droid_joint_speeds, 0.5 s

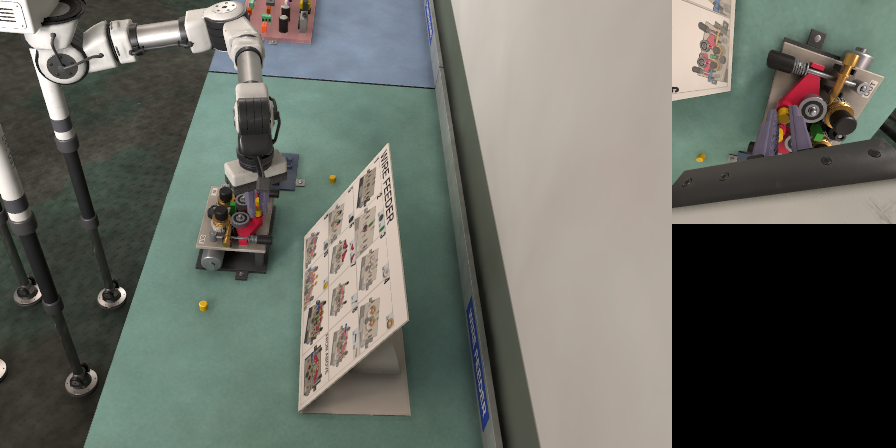R joints -16 99 88 95 81 91 -20, 693 -285 101, 1 -1 -100, -86 -51 -1, 14. Torso joints 570. Base. Camera 832 -1269 1016, 2 72 -69, 100 4 7

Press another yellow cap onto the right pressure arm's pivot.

[0.00, -0.03, 0.04, 0.00, 0.03, -0.03, 0.00, 1.00, -0.001, 0.000, 0.000, 0.000]
